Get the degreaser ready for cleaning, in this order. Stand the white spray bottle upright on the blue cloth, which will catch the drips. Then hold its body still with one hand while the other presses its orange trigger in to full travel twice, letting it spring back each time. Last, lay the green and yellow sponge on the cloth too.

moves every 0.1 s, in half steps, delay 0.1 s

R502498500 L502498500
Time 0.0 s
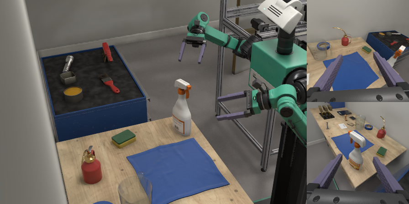C532 R533708663472549418405499532080e606722722 L550702555409534524516474595080e648737527

R500508500
R498524498500498500500
R491550498500494500500
R485576497500492500500
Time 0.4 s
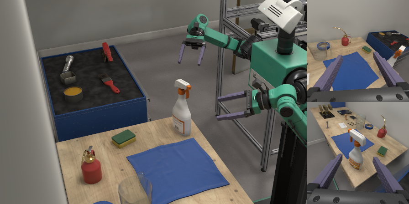C532 R532714662474549417405500530080e607723721 L551702555409534524516474595080e648737526

R479594497502490502500
R478602495502488502500
R477602491502486500500
R476600487502482500500e470496503
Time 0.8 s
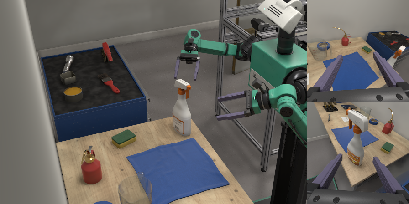C532 R527735661482550415402499521080e606726720 L550702555409534524515474595080e648737526

R475594479502476502500
R475582471504470501500
R476558467504466501500 L502500500
R479532464504464501500
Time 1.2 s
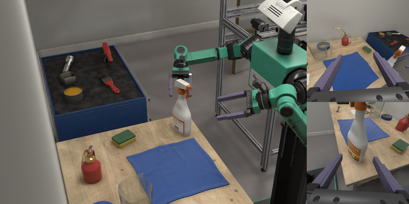C532 R521753655501551414400499499080e591722721 L550702555409534524515474595080e648737526

R486504464504466501500
R490482465504466501500
R493464463504464501500
R495452460504464501500
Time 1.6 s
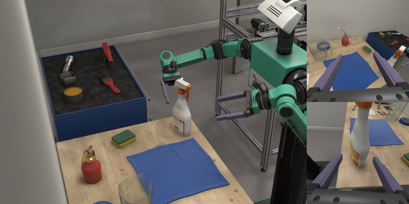C532 R518751648524553418404499472080e574720714 L550702555409534524515474595080e648737527

R497444460504464501500
R499438461502464502500
R501444467502470502500
R501458477502480502500
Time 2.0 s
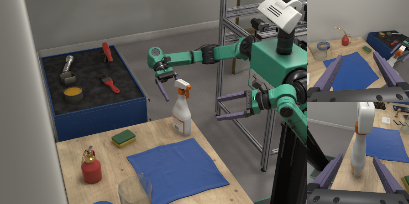C532 R517739640544555428415500448080e560720702 L550702555409534524515474595080e648737527

R502476489502490502500
R503490497
R504496499
hold
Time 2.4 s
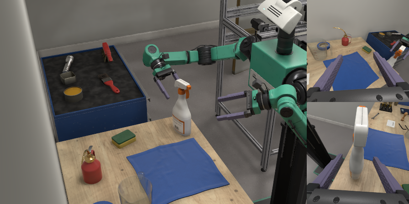C532 R517736638546556431417500444080e557719699 L551702555409534524515474595080e649737527

hold
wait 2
R504498501
hold
hold
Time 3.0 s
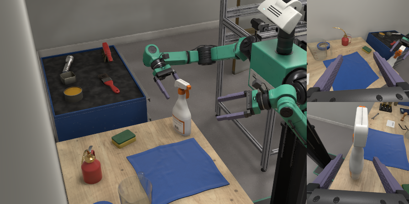C532 R517736638546556431417500444080e557719699 L550702555409534524516474595080e648737527

hold
R505510495
R508524490498500500500
R513542485
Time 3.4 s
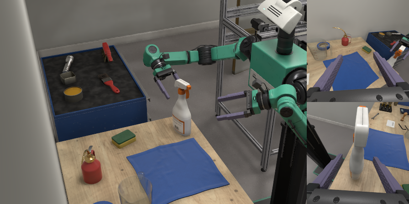C532 R518738637546556431417500444080e558720700 L550702555409534524516474595080e648737527

R518556479
R521562475
R521562475
R519554477
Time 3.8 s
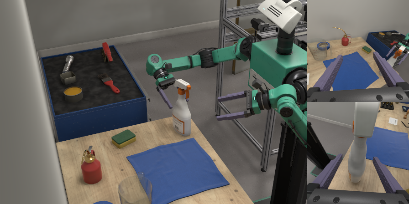C532 R521750632546555431417500444080e561725699 L550702555409534524516474595080e648737527

R514544482
R511532487
R508522490
R505512495
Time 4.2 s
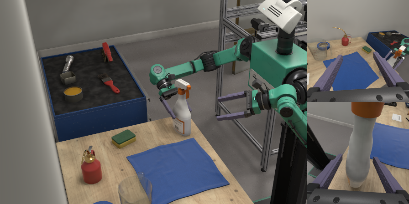C532 R524759629546555431417500444080e562728699 L550702555409534524516474595080e648737527

hold
hold
R502498502500500500467
hold
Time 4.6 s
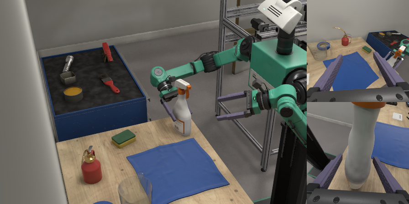C532 R524760628546555431417500444080e562728699 L550702555409534524516474595080e648737527

hold
hold
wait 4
R502490500
R502480500
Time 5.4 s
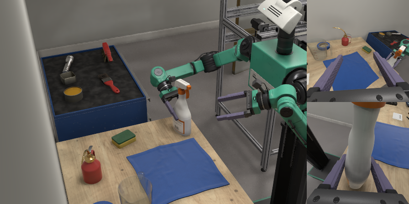C532 R524760628546555431417500444056e562728699 L550702555409534524515473595080e648737527

R501462494
R502450489
R501454487
R499468488
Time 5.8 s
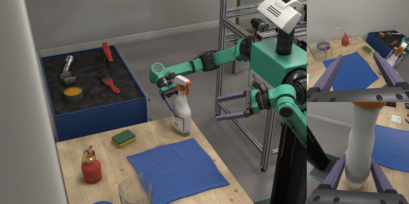C532 R523753626546556431417500444056e561726698 L550702555409534524515474595080e648737527

hold
hold
R502494502
hold
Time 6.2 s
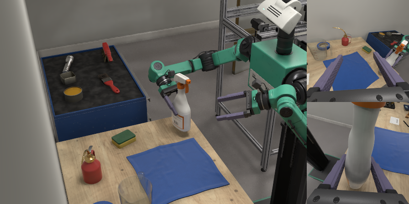C532 R523751625546555431417500444056e560726698 L550702555409534524515474595080e648737527

hold
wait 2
R504494501
hold
hold
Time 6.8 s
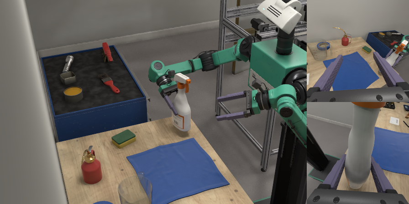C532 R523751625546555431417500444056e561726698 L550702555409534524515474595080e648737527

hold
R500494484498506500500 L493506497498500500500
R493492463498512500500 L477516491494500501500
R487490433500518500500 L455530484488502503500
R481490408500526500500 L435542478482504502500
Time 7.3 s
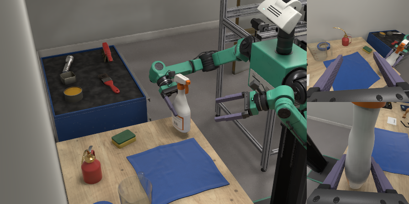C532 R522751620542555428414500449056e560727696 L546704554409534523516477596080e648737526

R478490394498530500500 L424550472480502503500
R477488390496532501500 L422552471480502503500
R477488390498534500500 L424548474480502503500
R477490392498534500500 L431544477482502502500
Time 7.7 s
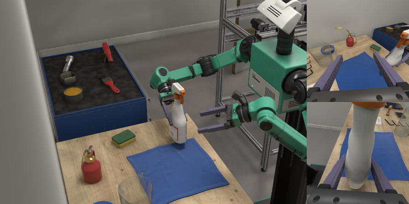C532 R516750597525555421405500470056e557730687 L529715549409536521518491598080e641734522

R476492395496532501500 L449534483486502503500
R476494395496532501500 L467522491490502502500
R478494394498534500500 L487508497
R478496394498534500500
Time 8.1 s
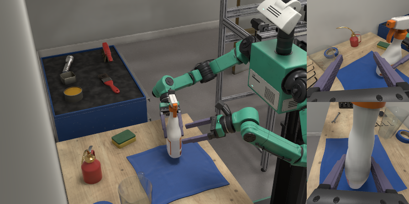C532 R510751574506555417400501493056e554731675 L518722546409537519520500598080e636734522

R476498397498532502500
R478502404498530502500
R486516431497522503500
R494530464497514503500 L503498503
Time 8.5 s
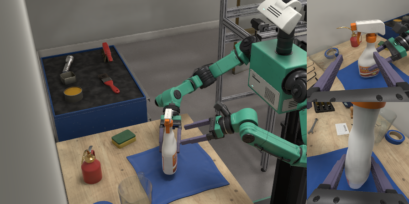C532 R505753552487556418401501516056e552729661 L518722545409537519520500598080e636734522

R498528490
R500518502500502500514
R503508503
hold
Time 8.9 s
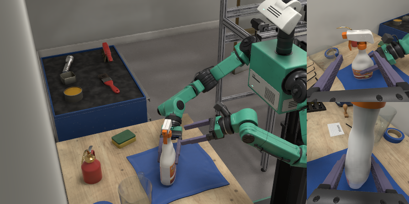C532 R504759549484555418402501520068e553731658 L518722545409537519520500598080e636734522

hold
hold
hold
hold
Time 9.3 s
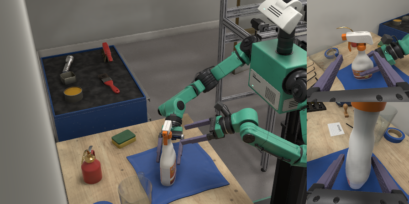C532 R504759549484555418402500520070e553731658 L519722545409537519520500598080e636734522

hold
hold
hold
hold
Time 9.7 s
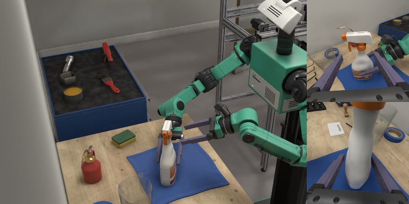C532 R504759549484555418402500520070e553731658 L519722545409537519520500598080e636734522

R499498504 L503496503
hold
hold
hold
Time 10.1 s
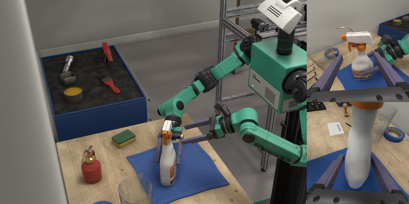C532 R504759549484555418402501520070e553731658 L519722545409537519520500598080e636734522

L489504507
R503498503498500500477 L473510508
L453518511498498500500
R501498504500500500500 L440524514
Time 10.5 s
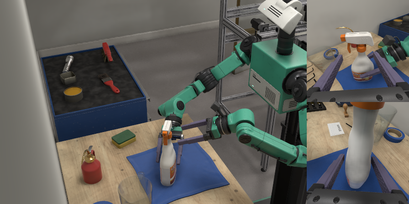C532 R504759549484555418402500520056e553731659 L513725547409537518520500598080e631735524

R500498502 L444522515
L458516512
L469512509
L477510507
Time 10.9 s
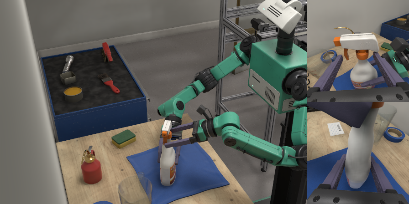C532 R504759549484555418402501520056e553731658 L503729549409537518519500598080e622737527

L487504505
hold
hold
L502498500500500500465
hold
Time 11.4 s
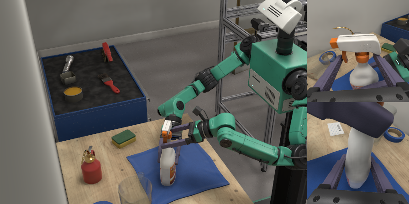C532 R504759549484555418402501520056e553731658 L501730549409537518519501598080e620737528

L502498502
hold
hold
hold
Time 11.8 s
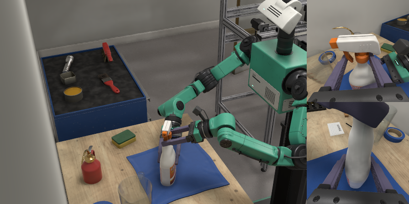C532 R504759549484555418402501520056e553731658 L501730549409537518520500598053e620737528

L502498500498500500525
hold
hold
hold
hold
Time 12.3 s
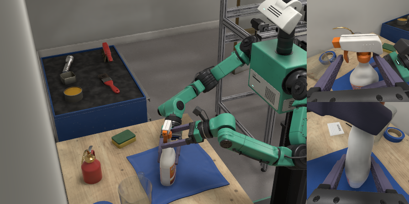C532 R504759549484555418402501520056e553731658 L501730549409537518520500598078e620737528

hold
L500498502500500500467
hold
hold
L503498503
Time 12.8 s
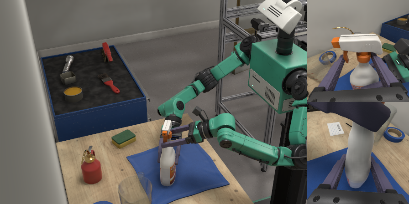C532 R504759549484555418402501520056e553731658 L501730549409537519520500598053e620737528

hold
hold
hold
L502498500498498500490
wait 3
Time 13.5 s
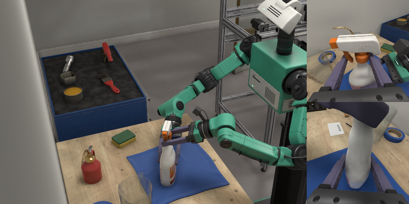C532 R504759549484555418402500520056e553731658 L501730549409537518520500598053e620737528

hold
hold
L502498500498498500527
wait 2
L502498502498500500500
hold
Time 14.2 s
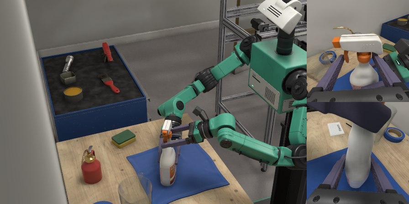C532 R504759549484555418402501520056e553731658 L501730549409537518519500598080e621737528

hold
hold
hold
R502498502500500500524
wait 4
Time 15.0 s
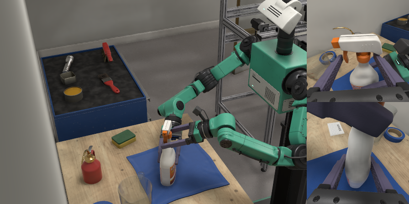C532 R504759549484555418402501520056e553731658 L501730549409537518519501598080e620737528

hold
hold
hold
R502492510 L509496502
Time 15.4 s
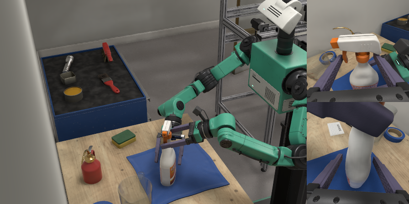C532 R504759549484555418402501520080e553731658 L501730549409537518519500598080e620737528

R505484521 L520492499e510504500
R510472543 L542482495
R515456566 L566472491
R508452580500504500500 L582466490
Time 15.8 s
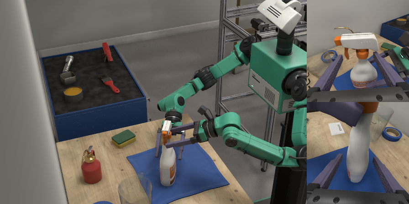C532 R505754557483555418402500520080e553731668 L509726547409537518519500598080e627737525

R489464589503510497500 L586466491
R465486588509518496500 L572472492
R439508582513524493500 L550482495
R421522577512530491500 L526490496
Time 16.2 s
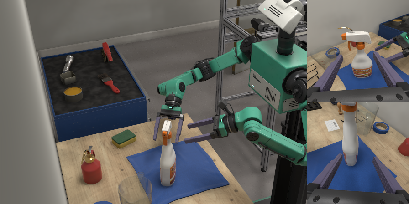C532 R498751576475560424405501532080e553727680 L524720545409536518519501598080e641733522

R417528578514532491500 L510496498
R422526579515532493500
R424524581515532494500
R426524580515532494500
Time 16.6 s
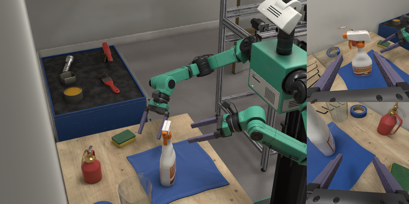C532 R481757592463569438416503554080e551724683 L525720545409537518519501598080e642733521

R424522581515532493500
R426524579515532493500
R427524576513532495500
R441518565511526495500
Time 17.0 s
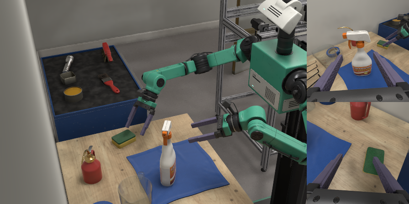C532 R465762609454577455431501572080e549720681 L525720545409537518519501598080e642733521

R459512546509518496500
R479506525506512499500
R494500510
hold
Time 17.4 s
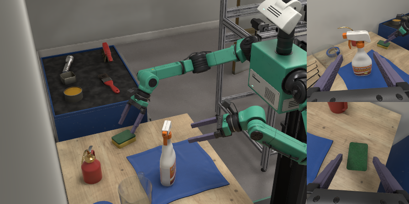C532 R459764616452580463438499578080e547718679 L525720545409537518519501598080e642733521

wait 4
R502498500
hold
hold
hold
R500508498
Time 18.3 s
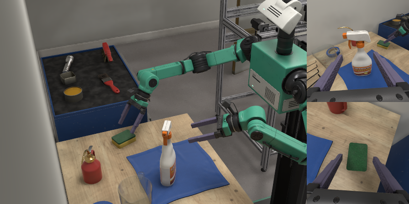C532 R459764616452580463438499578080e547718679 L525720545409537518519501598080e642733521

R495520497
R493534495
R490542492
R490542492502500500500
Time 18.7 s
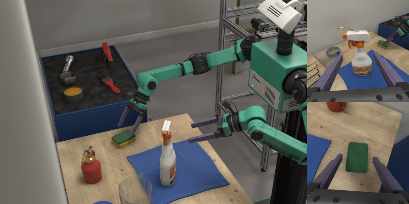C532 R457770615452580463438499578080e547719674 L525720545409537518519501598080e642733521

R492534494 L502498502
R495526495
R497520497
R500510500
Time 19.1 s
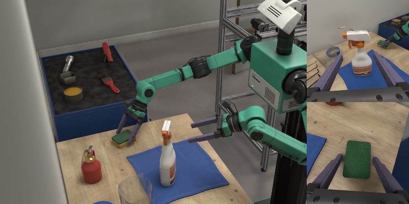C532 R455778613453580464438499578080e547720668 L525720545409537518519501598080e642733521

hold
hold
R502498502500500500477
hold
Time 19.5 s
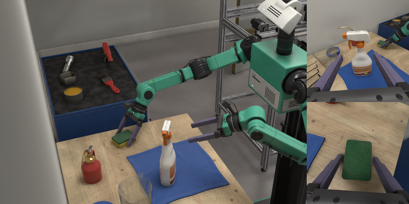C532 R455779613453580464438499578080e547720668 L525720545409537518519501598080e642733521

hold
hold
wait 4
R505498503
hold
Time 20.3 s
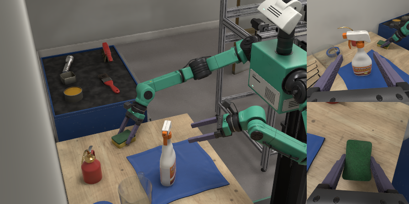C532 R455778613453580464438499578058e547720668 L525720545409537518519501598080e642733521

hold
hold
R502486502
R504472501
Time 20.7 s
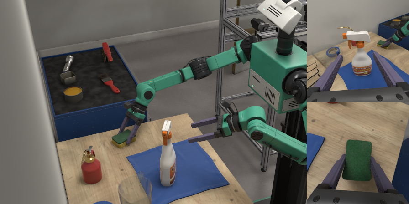C532 R455778613453580464438499578058e547720668 L525720545409537518519501598080e642733521

R512454497
R517446494
R519454496
R516468496
